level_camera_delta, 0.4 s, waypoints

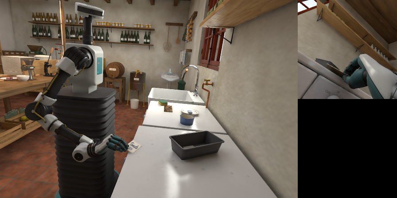R -83 440 696, 96 26 -11, 26 -97 -4, 0, tips 15 40 123, 21 53 125, 4 52 126, -12 48 122, -27 50 110. Camera 452, 2 26 96, 100 -7 0

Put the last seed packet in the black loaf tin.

R549440506499500500500t502513495i499492496m500494497r500500500l499501500
